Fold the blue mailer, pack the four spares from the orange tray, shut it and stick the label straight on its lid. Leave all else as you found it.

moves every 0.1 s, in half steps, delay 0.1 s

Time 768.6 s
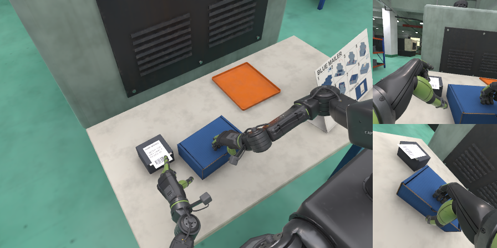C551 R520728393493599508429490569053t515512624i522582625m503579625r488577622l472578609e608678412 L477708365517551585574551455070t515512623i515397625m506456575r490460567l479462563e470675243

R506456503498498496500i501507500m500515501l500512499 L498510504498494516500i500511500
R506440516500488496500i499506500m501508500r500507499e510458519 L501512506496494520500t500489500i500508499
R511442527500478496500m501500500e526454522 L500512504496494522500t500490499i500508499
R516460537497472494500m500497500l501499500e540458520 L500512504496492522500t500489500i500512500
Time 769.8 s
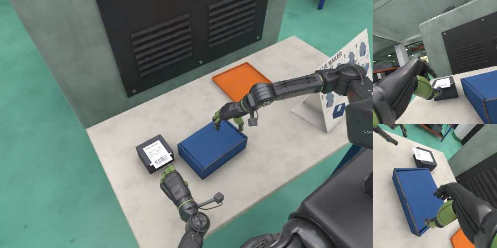C551 R526713413504600503403503524070t515504624i521589625m504590626r488590621l473590609e623662419 L473717368480557580551576459016t515475625i515431625m506457574r490460566l478461560e472685250

R514488543499468494500 L497516506496492522500t500492498i501509498m500500499r500500499l500500499
R514490543499468494500 L497518506496490524500t499502501i499498501m500500501r500500501l501500500
R514490543499468494500 L495522511497490528500t500502501
R514490543499468492500 L488534519499490532500t500504501l500500501
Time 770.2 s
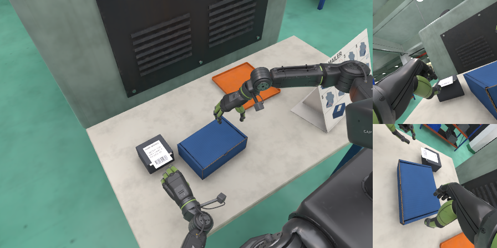C551 R529711423508600503400508500070t515504624i521589625m504590626r488590621l473590609e625659420 L472721369465554577540582459009t515471624i515436625m506457574r490460566l479461559e474691253

R514490541499466492500 L483544528501490534500i500498500
R514490541499466494500 L481542530504494526500e516538545
R514492541497468494500e474492499 L483532528507498513500e512526541
R508494525500480496500 L489516515
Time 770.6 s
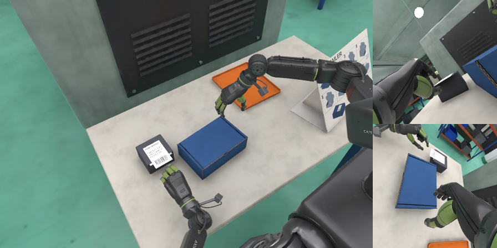C551 R532710431512599504403513479070t515504624i521589625m504590626r488590621l473590609e622659420 L468729375452545575525589462014t515473624i515433625m506457575r490460566l479461560e478699261

R505496508 L498504504
L502498498502500500500
R502496498500500500500
hold
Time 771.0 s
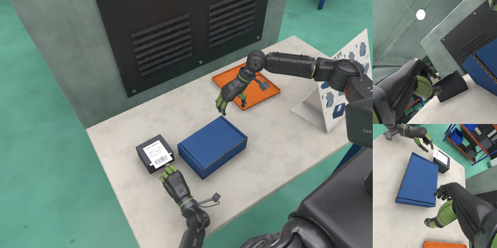C551 R533709434513599504406514470070t515504624i521589625m504590626r488590621l473590609e620657420 L467731377451542576523591465014t515473624i515433625m506457575r490460566l478461560e479701264

hold
hold
L502496500
L495496509
L481496530
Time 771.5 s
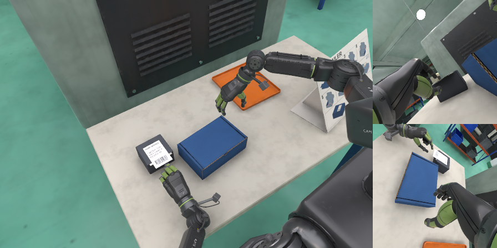C551 R533709435513599504406514470070t515504624i521589625m504590626r488590621l473590609e619657419 L467731377451542576523591465014t515473624i515433625m506457575r490460566l478461560e479701264

L470498545
L472498545
L481498532
L493496513
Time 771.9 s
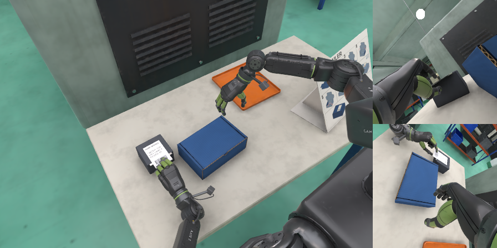C551 R533709435513599504406514470070t515504624i521589625m504590626r488590621l473590609e619657419 L461731385451542576523591465014t515473624i515433625m506457575r490460566l478461560e479702271

hold
hold
hold
Lt500494500i500504500
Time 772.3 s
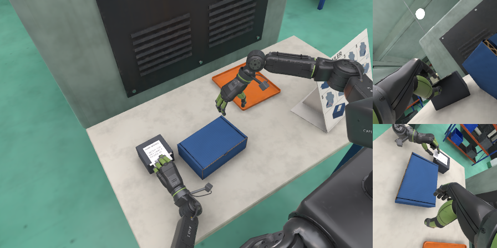C551 R533709434513599504406514470070t515504624i521589625m504590626r488590621l473590609e620657419 L460731387451542576523591465014t515473624i515433625m506457575r490460566l478461560e479702272

hold
Li500504500
Lt500495500i500505500
Lt500496500
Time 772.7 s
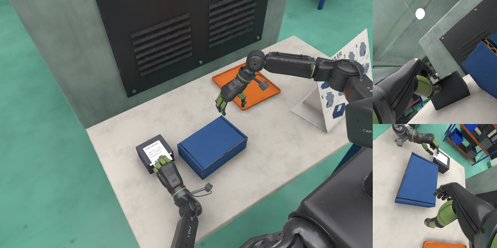C551 R533709435513599504406514470070t515504624i521589625m504590626r488590621l473590609e620657419 L460731387451542576523591465007t515468624i516437625m506457575r490460566l478461560e479702272

Lt500496500i500505500
Lt500496500i501505500
L500498500t500496500i501505500
Lt500495500i501505500
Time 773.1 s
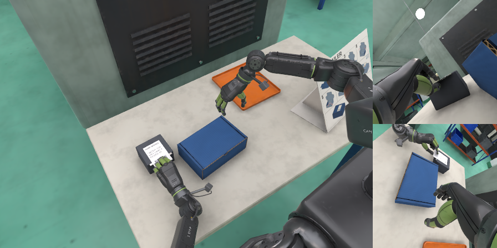C551 R533709435513599504406514470070t515504624i521589625m504590626r488590621l473590609e620657419 L460731387451542576523591465000t515463624i516442626m506457575r490460566l478461560e479702272

Lt500495500i500504500
Lt500499499i500502499
Lt501495498i501506497m500500498r500500498l500500498
Lm500500497r500500497l501500497
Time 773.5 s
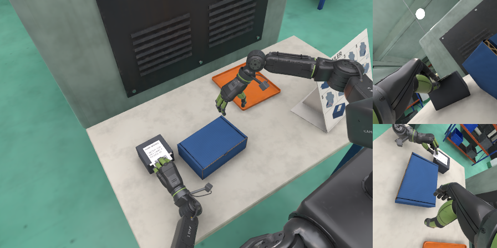C551 R533709435513599504406514470070t515504624i521589625m504590626r488590621l473590609e620657419 L460731387451542576523591465000t515460625i516445626m506457575r490460566l478461560e479702272

Lt500495498i501507498m500500497
Lm500500497r500500497l501500497
Lt500496499m500500497r500500497
Lm500500497l500500498
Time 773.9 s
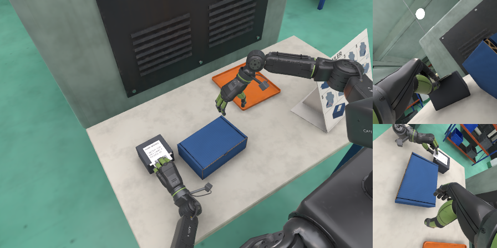C551 R533709435513599504406514470070t515504624i521589625m504590626r488590621l473590609e620657419 L460731387451542576523591465000t515459624i516445626m506457571r490460563l479461557e479702272

Lm500500497r500499498l500499498
Lm500500497
Lm500499498r499499498
hold
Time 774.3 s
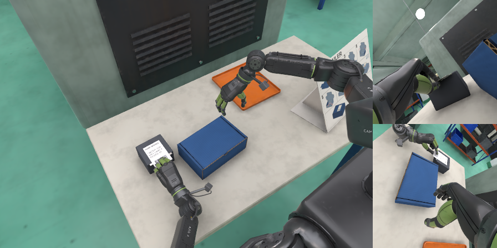C551 R533709435513599504406514470070t515504624i521589625m504590626r488590621l473590609e620657419 L460731387451542576523591465000t515459624i516445626m506456567r491459560l479460554e479702272

hold
L502488500504500502500
L500478500509500505500
L500466500511500507500
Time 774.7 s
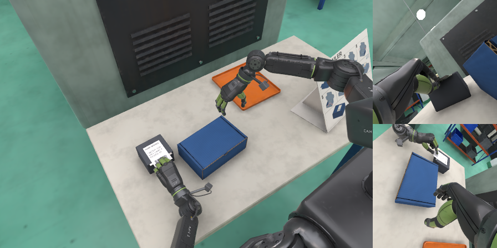C551 R533709435513599504406514470070t515504624i521589625m504590626r488590621l473590609e620657419 L460729387450540577522592467000t515459624i516446625m506456566r490459559l479460554e479702272

L502454498511498507500
L504432496509500507500t501495498e483482494
L503420494507500505500e479476490
L502444496
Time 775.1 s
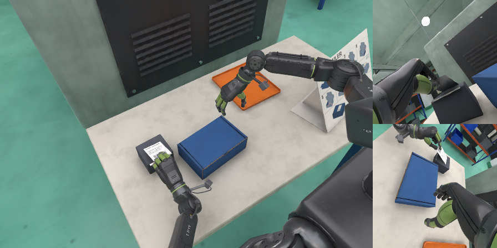C551 R533709435513599504406514470070t515504624i521589625m504590626r488590621l473590609e620657419 L460718387448532579517595473000t515459624i516447625m506456566r490459559l479460554e478701271

L502478498502500502500
hold
hold
L534488503502498500500
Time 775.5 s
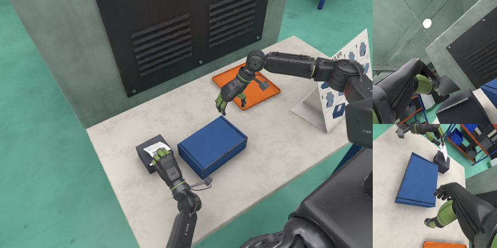C551 R533709435513599504406514470070t515504624i521589625m504590626r488590621l473590609e620657419 L460713387448531580517595474000t515459624i516447625m506456566r490459559l479460554e476699270

L567476504502496500500
L581472506502494500500
L579474508502494502500
L580482516500496502500e527530534
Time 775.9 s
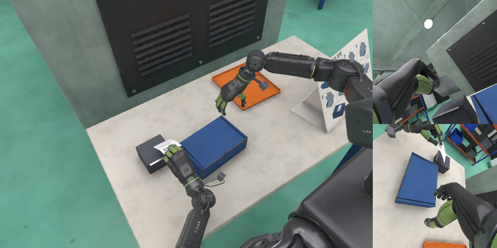C551 R533709435513599504406514470070t515504624i521589625m504590626r488590621l473590609e620657419 L473709388445530578518595476000t515459624i516447625m506456566r490459559l479460554e479702272

L578492521500496502500e530530539
L577498525
L577502525502498500500
L577504527500498500500
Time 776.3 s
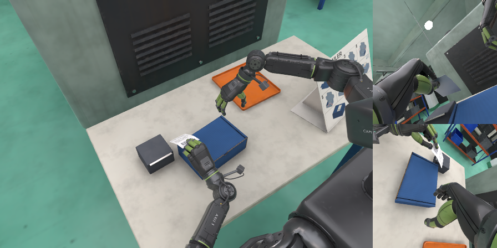C551 R533709435513599504406514470070t515504624i521589625m504590626r488590621l473590609e619658419 L489708393443529577517596476000t515459624i516447625m506456566r490459559l479460554e486709280

L577506529500498500500
L575508531500498500500e551524551
R502498498 L571512531e549520552
L559512532498498498500e545514546
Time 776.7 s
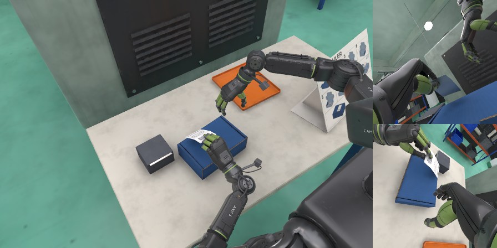C551 R533709435513599504406514470070t515504624i521589625m504590626r488590621l473590609e620657419 L506710399442529576518596477000t515459624i516447625m506456566r490459559l479460554e497716289

L545512528
L526506518
hold
hold
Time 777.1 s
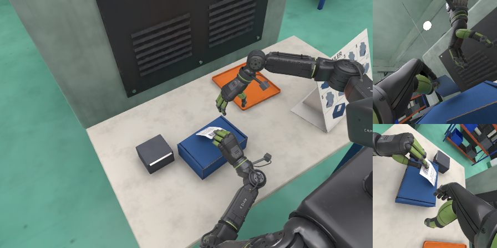C551 R533709435513599504406514470070t515504624i521589625m504590626r488590621l473590609e620657419 L514712405441530575519595476000t515459624i516447625m506456566r490459559l479460554e505718297

hold
hold
hold
L498498496
hold
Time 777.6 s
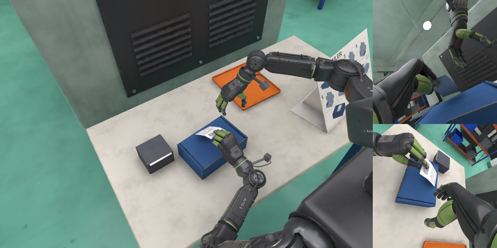C551 R533709435513599504406514470070t515504624i521589625m504590626r488590621l473590609e620657419 L514712405441530575519595476000t515459624i516447625m506456566r490459559l479460554e505718297

L498498496
hold
hold
R497502494 L504508498500498500500
R493504493 L508518497500496500500
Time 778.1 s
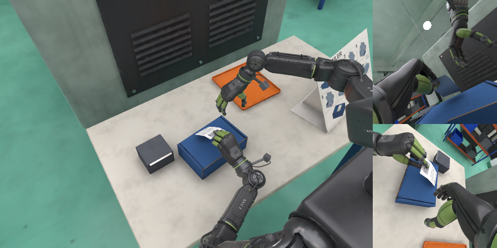C551 R533709435513599504406514470070t515504624i521589625m504590626r488590621l473590609e620657419 L513712404441530575519595476000t515459624i516447625m506456566r490459559l479460554e505718297

R493508491 L508522495
R493508491 L507518491
R493508491 L507518489
R493506491 L507516489
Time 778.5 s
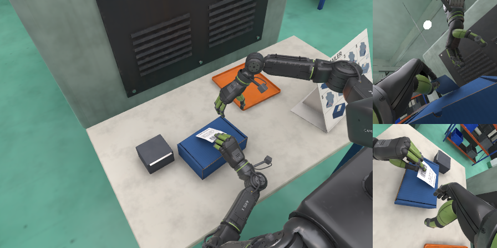C551 R532711434513599504406514470070t515504624i521589625m504590626r488590621l473590609e619658419 L515716404440531574519595476000t515459624i516447625m506456566r490459559l479460554e507719297

R493506493 L507518489
R493506493 L505518489
R493508493 L505518491
R493508493 L503518492
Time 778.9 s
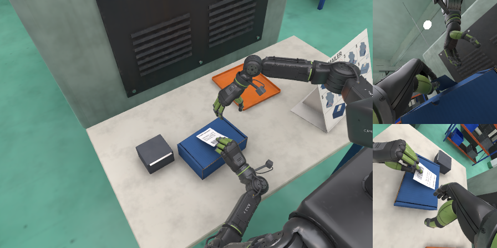C551 R530713432513599504406514470070t515504624i521589625m504590626r488590621l473590609e617659419 L516721402440530574519595476000t515459624i516447625m506456566r490459559l479460554e508720295

hold
R500498496 L502502496
L502498498
hold
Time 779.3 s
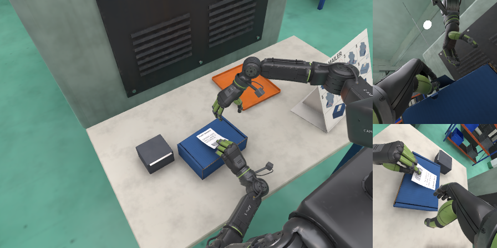C551 R529714432513599504406514470070t515504624i521589625m504590626r488590621l473590609e617660419 L517723401440530574519595476000t515459624i516447625m506456566r490459559l479460554e509721295

hold
R500498496
R484500483 L498498498
R460504458 L498498498500498500500
R440510439
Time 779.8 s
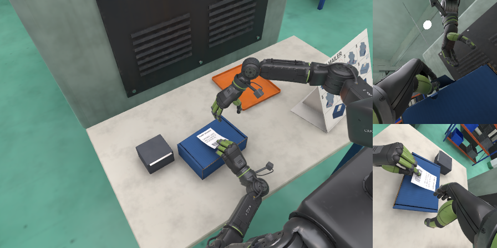C551 R528714431513599504406514470070t515504624i521589625m504589626r488590621l473590609e616660419 L517723401440530574519595476000t515459624i516447625m506456566r490459559l479460554e509721295

R433514434e443504487 L498498498
R449524449e453506488
R473536472
R493542491
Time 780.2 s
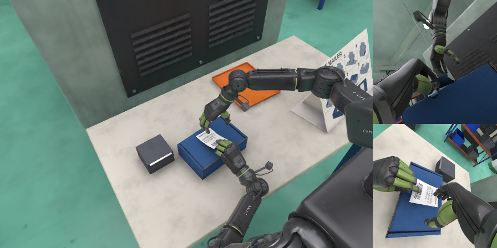C551 R516718419514599504406514470070t515504624i521589625m504590626r488590621l473590609e606661416 L516723401440531574519595476000t515459624i516447625m506456566r490459559l479460554e509721295

R500532498
R502524498
R502520498
R504522498
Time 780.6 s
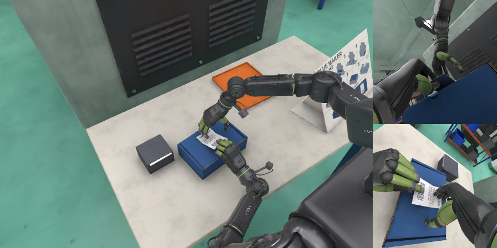C551 R514725418512599504406513470069t515504624i521588625m504588625r488590621l473590609e604665415 L516723401440531574519595476000t515459624i516447625m506456566r490459559l479460554e509721295

R504520500m500503501
Ri500502500
Ri500503500m500505501
hold
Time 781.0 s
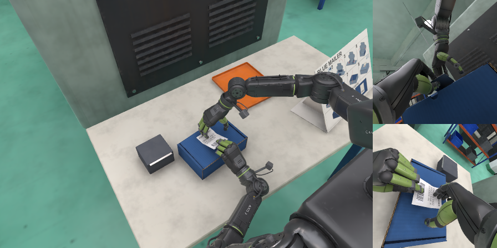C551 R514725418511599504405511470068t515504624i521587625m504586625r488590621l473590609e604666415 L516723401439530574519595476000t515459624i516447625m506456566r490459559l479460554e509721295

R506520499m500506501 L500500498
Ri500504500m500507501 L500502498
R506522499 L500504498
Ri500505500m500507501 L500504498
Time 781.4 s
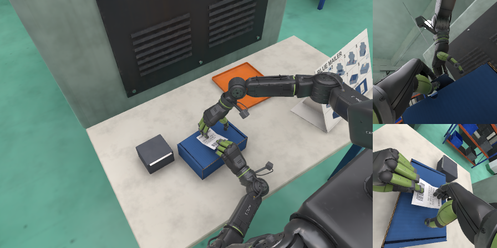C551 R514725418510599504405511470068t515504624i521588625m504587625r488590621l473590609e605666415 L517724401440530574519595476000t515459624i516447625m506456566r490459559l479460554e509721295

R511512489m499508501 L500502498
R524490474
R527488463i500503501m500507502
R522502474i500500501m501501501
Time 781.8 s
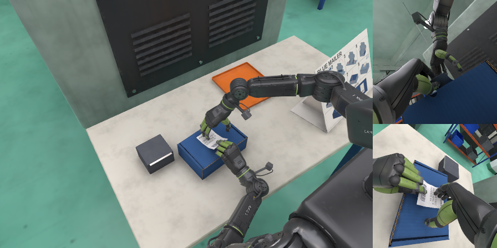C551 R516725416511599504405512470073t515504624i521592625m503593625r488590621l473590609e607666416 L517724401440531574519595476000t515459624i516447625m506456566r490459559l479460554e510721295

R512518483i500497500m501496500
R507526491i501496500m501494499
R506528495i501496500m501494499
Ri502496500m501495500
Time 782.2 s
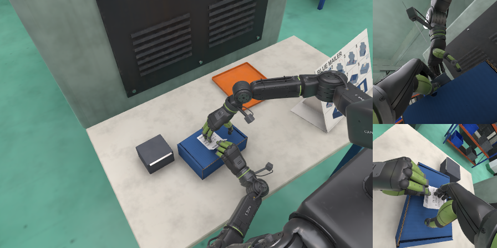C551 R518725412510599504405511470072t515504624i520591625m504592625r488590621l473590609e609666417 L517725401440531573519595476000t516462625i517448625m506456566r490459559l479460554e510721295

hold
Rm500496501
hold
Ri501497501 Li500503499
hold
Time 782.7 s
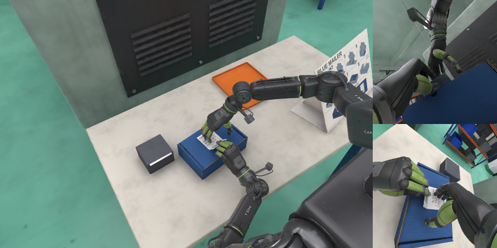C551 R517726412509599504405510470071t515504624i520590625m504590625r488590621l473590609e610667416 L516724401440531574519595476000t515463625i517448625m506456566r490459559l479460554e510721295

Ri502497501 Lt500496499i500501500
Lt500499500i500501500
Rm499497501 L500494498t500502500i500498500
L500494498t500504500i499496500
Lt500508499i499489500m500500502r500500502l500500501
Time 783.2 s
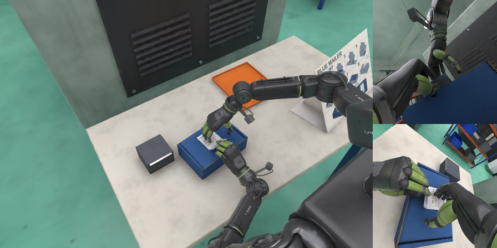C551 R517726412509599504405510470071t515504624i520590625m504590625r488590621l473590609e610667416 L517724401440530574519595476000t515465625i517448625m506456566r490459559l479460554e510721295

L502498498r500501503l500501502
L502496498t499506499m500499503r500502503l501502503
Li499497500m500500502r500501503l501502503
L505500493m500500502
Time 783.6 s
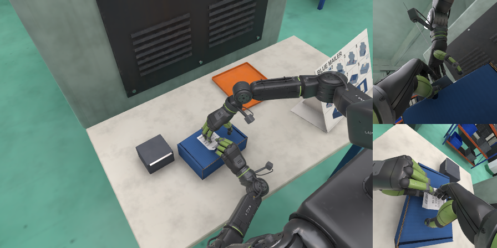C551 R517726412509599504405510470070t515504624i521589625m504589625r488590621l473590609e610667416 L516723401439530574519595477010t516471624i516438625m506455569r490460562l478461556e509721295

Rm500497502 L511500485m500500502r500500502l500500502
L518500476i500499500m500500502r500500502
L525502469m500500502
L527502465t498500499r500499501l500499501e504504484
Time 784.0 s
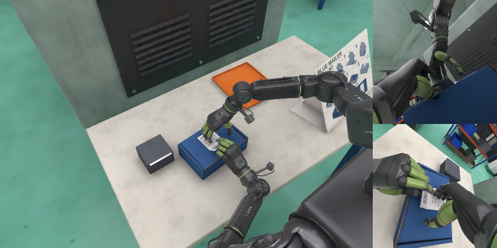C551 R518726412509600504405510470067t515504624i523587626m505586625r488590621l473590609e610667416 L517722400439530574519595477013t516474625i515436625m506455571r490461565l479462558e510721294

Ri499502500m498504501 L529504465m500500502r500499501
Ri499503500m498506501 L525504469t497498498
Ri498504500m498508501 Lt497498498m500501501
Ri498505500m498509501 L511502489t497498499m500501501
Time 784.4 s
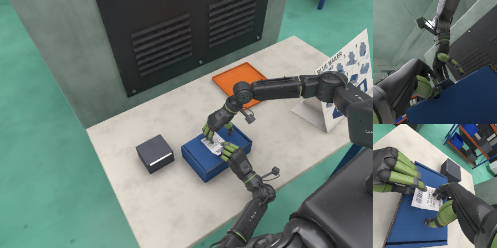C551 R518726411510599503406510469065t515504624i524585626m504583625r488590621l473590609e610666416 L521722394439530573519595477013t516473624i515435625m506456573r490460566l478461559e510722291

Rm498510501
Ri497505500m498510501
R505524506i497505500m499511501 Lt498498499
R505526506i496506500 L504498496
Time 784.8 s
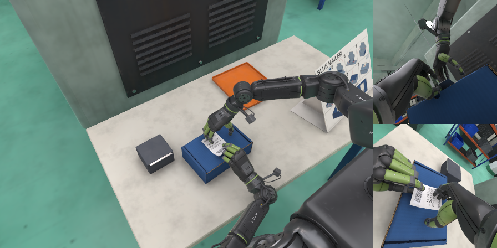C551 R518726411510599503406510469067t515504624i524587626m503585625r488590621l473590609e610667416 L522723394439530574519595477011t514472624i515436625m506457574r490460566l478461560e511722291

R505528506i496506500m499511502 L503496492
Ri495505499m500511501 L505496487
R502528504i495505499m500511501 L508498483t500496499
Rm500512501 L510498479t499494499
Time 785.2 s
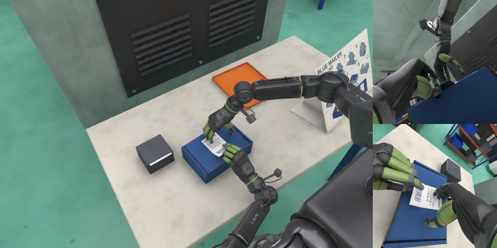C551 R519726412509600503405510469069t515504624i522589626m504587625r488590621l473590609e610667416 L523722393439530574519595477014t514475624i515436625m506457574r490460566l478461560e510722290

Ri497504500 L512498477t499493499
Rm499513502 L514498475t498492498
Ri498504500m499513502 L513496473t498492498
Ri499503500m499513502 L506498481t500499500
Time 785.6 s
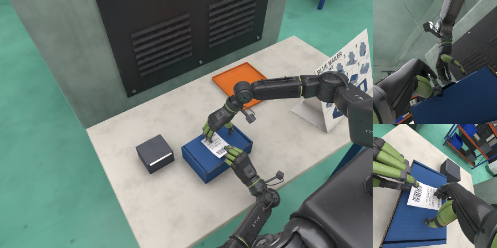C551 R518726412509600503405510469070t515504624i519590625m504588625r488590621l473590609e610667417 L525722389439530574519595477009t514470624i515436625m506457574r490460566l478461560e511723288

L501502490t501502501
Ri500502500 L500502496t501503501
hold
Ri501501500
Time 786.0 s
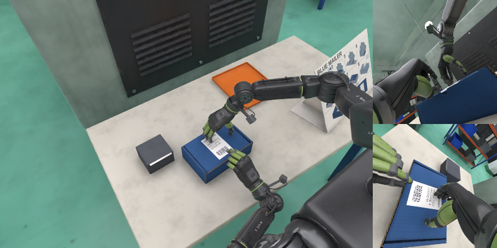C551 R519726412509600504405510470071t515504624i519591625m504589625r488590621l473590609e610667416 L526722386440530574519595476009t515470624i515436625m506457574r490460566l478461560e511723286

Rm500513502
hold
Ri501500500
L494502505
hold
Ri501500501m499514502 L494502503
Ri501499501m498514502
